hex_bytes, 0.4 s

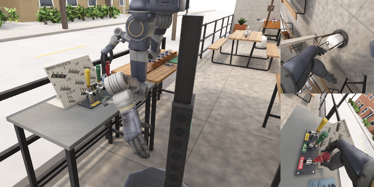R -236 438 1497, 0 100 0, -80 0 -60, 25, tips 11 26 124, 24 66 125, 6 67 125, -10 42 56, -22 42 51. L 33 469 610, 69 69 23, 22 -49 84, 96, tips 15 12 123, 21 -106 124, 4 -106 125, -13 -107 122, -28 -104 102. Base. Camera 682, 1 42 91, 100 -3 0

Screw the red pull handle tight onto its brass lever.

8008007FF7FE7FABDBE9C80F8437E27FD7D97F27F97ED80280380C8018008008007FD802803800800800000800800800800800800800800800800800800800800800800800800
